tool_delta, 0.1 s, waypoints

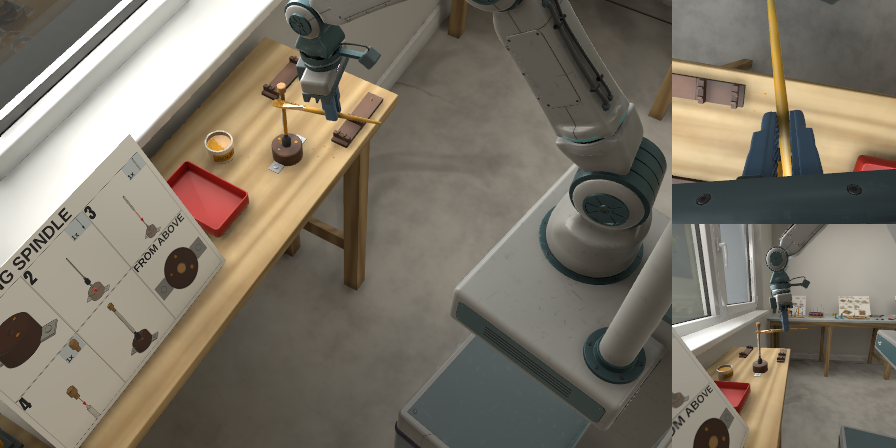R -16 1100 983, 12 99 -4, -30 0 -96, 9. Base. Camera 1276, -1 83 56, 100 1 0

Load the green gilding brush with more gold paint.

R500496500500500499491 B501500500
